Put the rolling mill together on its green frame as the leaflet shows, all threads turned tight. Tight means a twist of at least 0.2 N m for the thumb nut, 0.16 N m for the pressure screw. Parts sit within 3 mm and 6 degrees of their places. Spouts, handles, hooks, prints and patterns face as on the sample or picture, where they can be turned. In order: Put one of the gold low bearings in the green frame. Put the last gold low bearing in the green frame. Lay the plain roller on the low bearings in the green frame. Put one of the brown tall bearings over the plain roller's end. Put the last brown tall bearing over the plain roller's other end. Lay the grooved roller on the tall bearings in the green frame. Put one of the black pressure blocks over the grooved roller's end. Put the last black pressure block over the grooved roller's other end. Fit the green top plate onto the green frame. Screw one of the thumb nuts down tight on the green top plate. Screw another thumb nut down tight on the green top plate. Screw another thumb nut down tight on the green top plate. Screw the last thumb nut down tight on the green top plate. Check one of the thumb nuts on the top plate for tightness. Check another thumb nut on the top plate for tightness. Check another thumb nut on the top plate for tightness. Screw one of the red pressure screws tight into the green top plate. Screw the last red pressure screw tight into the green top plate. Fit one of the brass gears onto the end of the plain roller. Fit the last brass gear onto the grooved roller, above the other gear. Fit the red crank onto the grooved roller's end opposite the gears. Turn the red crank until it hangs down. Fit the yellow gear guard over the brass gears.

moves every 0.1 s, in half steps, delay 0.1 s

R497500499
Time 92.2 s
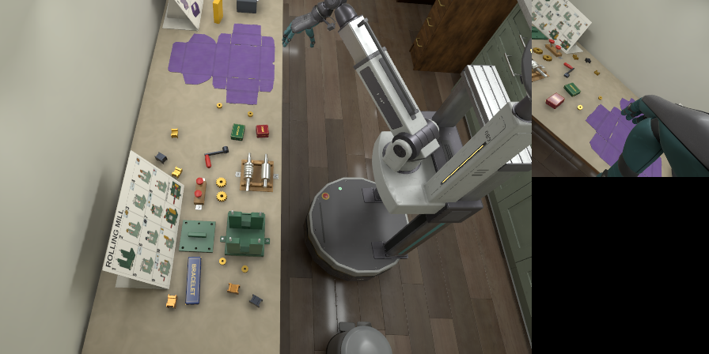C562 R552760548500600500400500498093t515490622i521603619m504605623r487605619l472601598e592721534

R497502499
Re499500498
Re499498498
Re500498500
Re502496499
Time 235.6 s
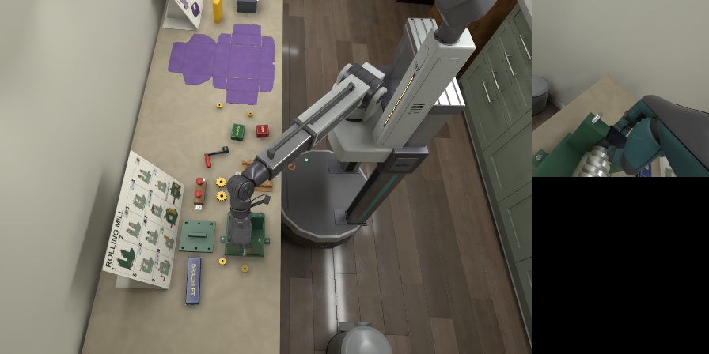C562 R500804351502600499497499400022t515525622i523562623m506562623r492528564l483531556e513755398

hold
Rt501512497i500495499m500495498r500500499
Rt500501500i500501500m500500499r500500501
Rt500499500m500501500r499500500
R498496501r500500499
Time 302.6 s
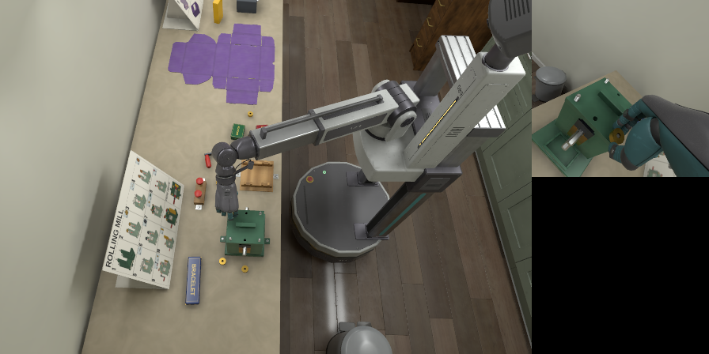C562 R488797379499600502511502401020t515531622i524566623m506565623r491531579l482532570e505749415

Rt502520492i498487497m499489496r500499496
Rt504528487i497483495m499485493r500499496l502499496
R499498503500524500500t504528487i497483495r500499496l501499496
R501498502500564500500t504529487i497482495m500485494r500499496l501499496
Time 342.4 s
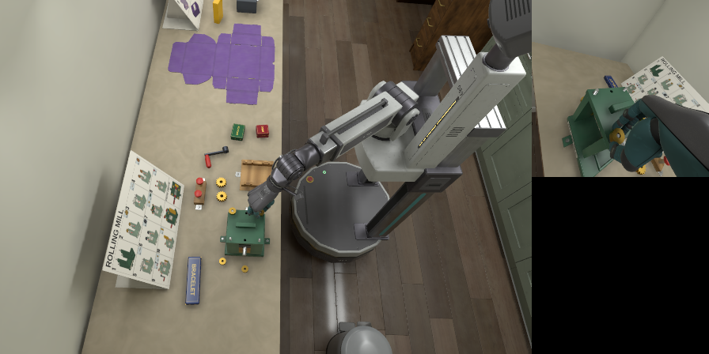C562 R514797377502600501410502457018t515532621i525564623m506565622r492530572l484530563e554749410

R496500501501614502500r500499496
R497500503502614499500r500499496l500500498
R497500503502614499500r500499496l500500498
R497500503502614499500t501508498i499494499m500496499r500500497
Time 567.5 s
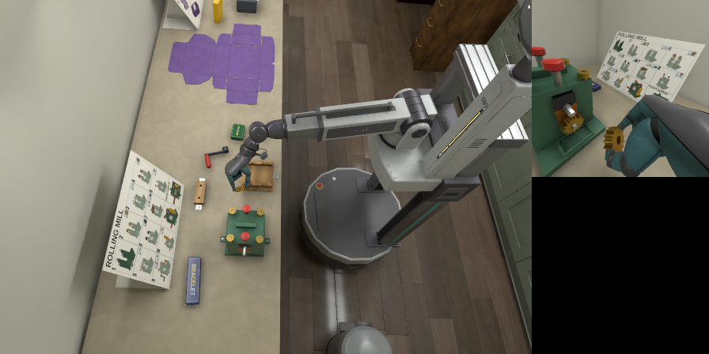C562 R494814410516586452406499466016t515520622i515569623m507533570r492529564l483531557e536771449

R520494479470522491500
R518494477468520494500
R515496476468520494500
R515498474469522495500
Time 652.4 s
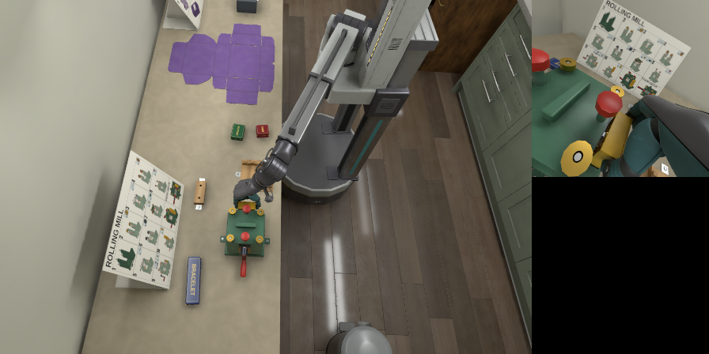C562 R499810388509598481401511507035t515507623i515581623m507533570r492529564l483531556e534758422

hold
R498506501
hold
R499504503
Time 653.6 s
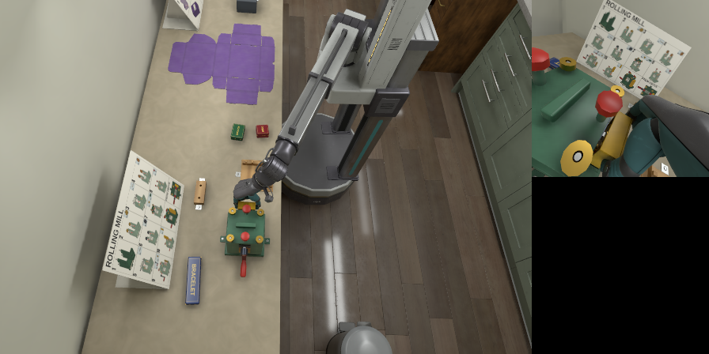C562 R499810388509598481401511507035t516507623i515581623m507533570r492529564l483531556e534758422

R498496501
hold
R498500501
hold
R498502501
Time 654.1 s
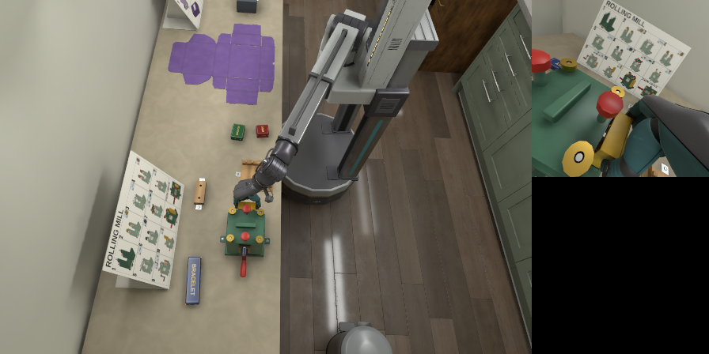C562 R500809388509598481401511507035t516507623i515581623m507533570r492529564l483531556e534758422

R497502503
R497502503
R497502503
Rt499518498
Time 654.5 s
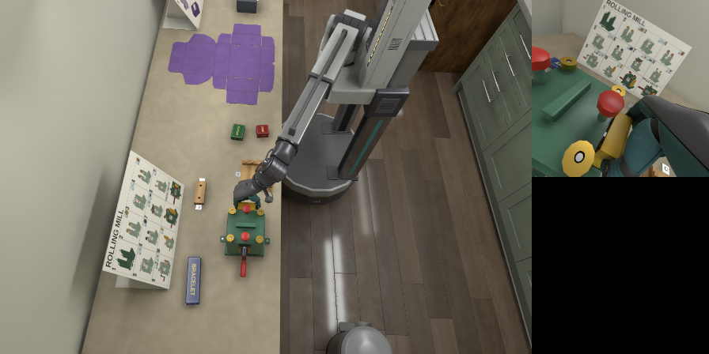C562 R499810388509598481401511507035t516507623i515581623m507533570r492529564l483531556e534759422

hold
hold
R499500503
R499502503
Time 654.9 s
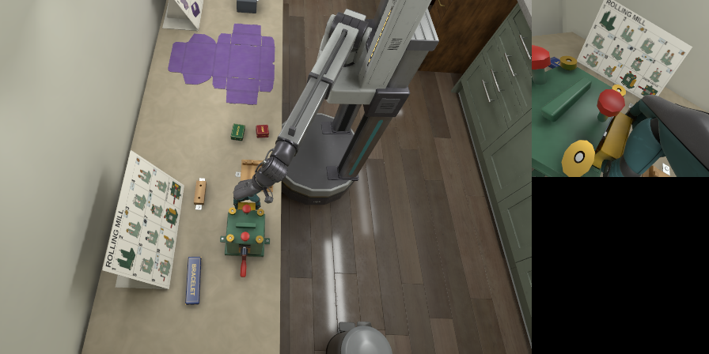C562 R499810388509598481401511507035t514507623i515581623m507533570r492529564l483531556e534759422

R499504503
R497506503
R497504503
R497502503t502518498
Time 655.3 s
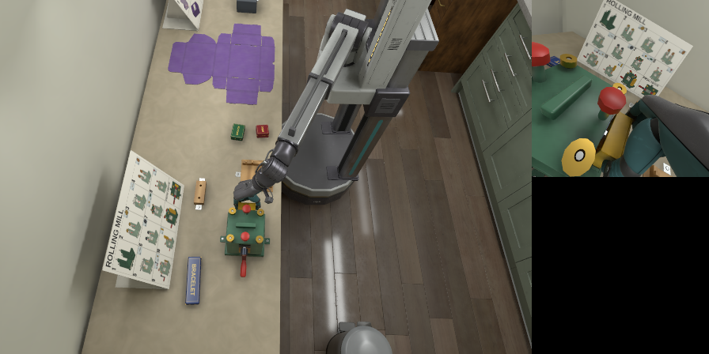C562 R500812388509598481401511507035t514507623i515581623m507533570r492529564l483531556e534760422

R499502503
hold
hold
hold
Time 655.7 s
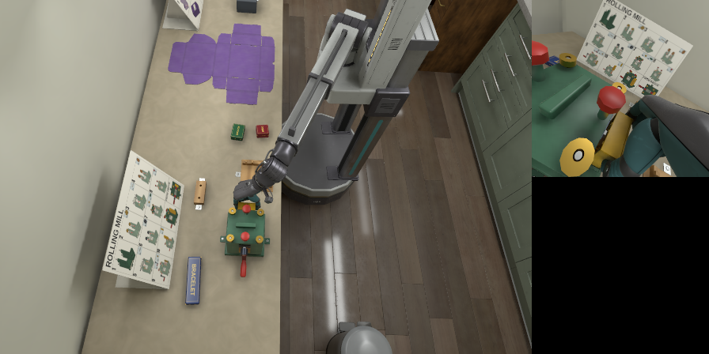C562 R499812388509598481401511507035t515507623i516581623m507533570r492529564l483531556e534760422

hold
Rt500509500i500491500r500500499
Rt499500500i500501500r500500501l500500501
Rt500499500r499500500l499500500
Rr500500499l501500500
Rt500499500i501500500r500500499l501500500
Rt500499500i500501500
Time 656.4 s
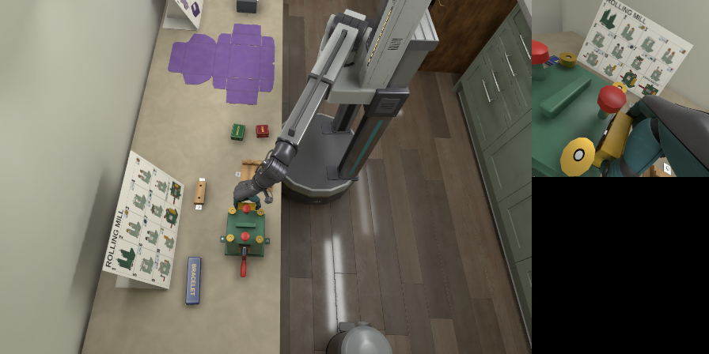C562 R500812388509598481401511507038t515505623i516583623m507533570r492529564l483531556e534760422

Rt500495499i500505499m500500501r500500501l500500501
R499496503t500494499i500510498m500501508r500501505l500501505
R499492503t500494499i500510498m500501511r500501506l500499507
R499486504t500497500m500502511l500501507
R501470508t499500500m500503508r499500506l500500506
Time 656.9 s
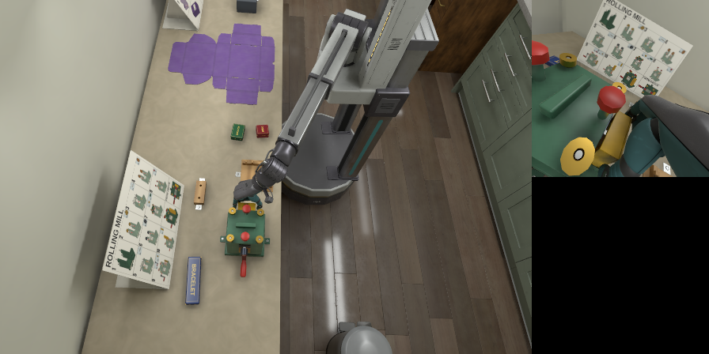C562 R500811388509598481401511507049t515499622i516592622m507533577r492529569l483531561e534760422

R502454512t500501500m500502505r499500505l500500505
R506440519t500501500m500502503l500500505
R511436528t500498500i500502499r500501502l500501502
R524436534t500494500i500505498m500500501r500501502l500501502
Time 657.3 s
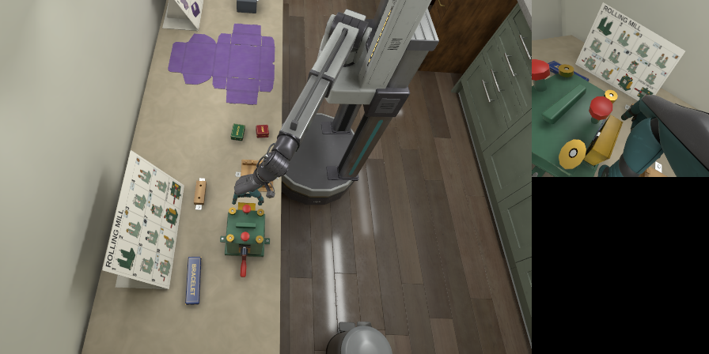C562 R501803390509598481401511507051t515499622i516595621m507536585r491529575l482531567e535752424

R535442541t500491500i500508498l500501502
R542444543r500501501l500501502
R541448541l500501502
R532460534t500499500
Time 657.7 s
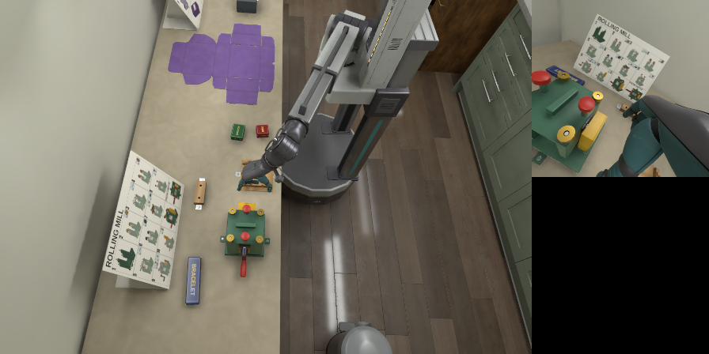C562 R508790398509598481401510507063t515491622i516602619m507536586r491531578l482532569e542742432

R520474523
R508488512
hold
hold
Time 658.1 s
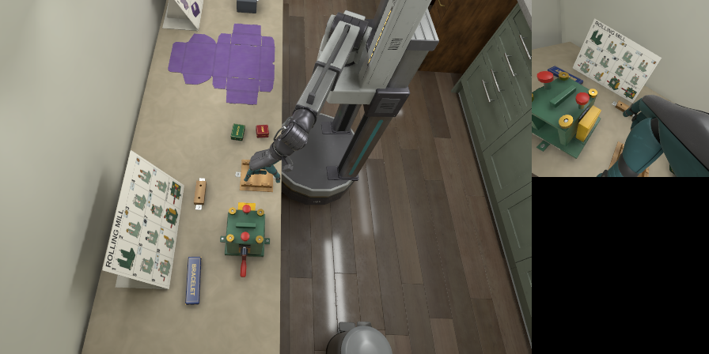C562 R513784403509598481401510507065t515490622i516603619m507536586r491531578l482532570e547737437

hold
hold
R499498503
hold
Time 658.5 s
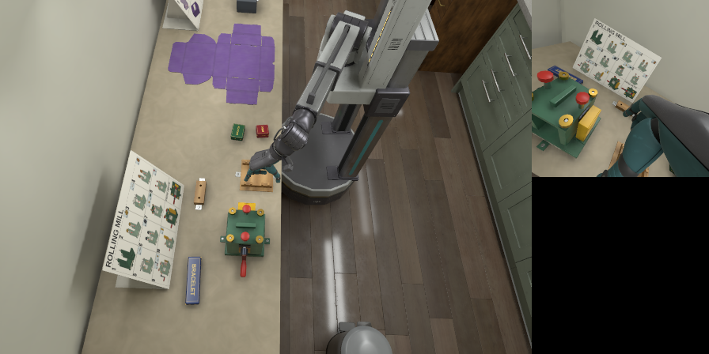C562 R513784403509598481401511507065t515490622i516603619m507536586r491531578l482532570e547737437

hold
hold
hold
hold
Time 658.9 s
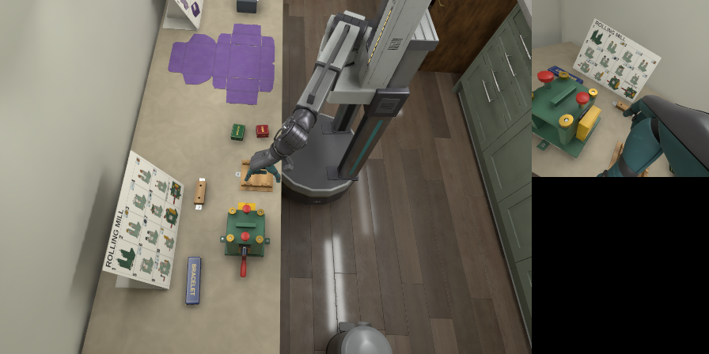C562 R513784403509598481401511507065t515490622i516603619m507536586r491531578l482532570e547736437

done
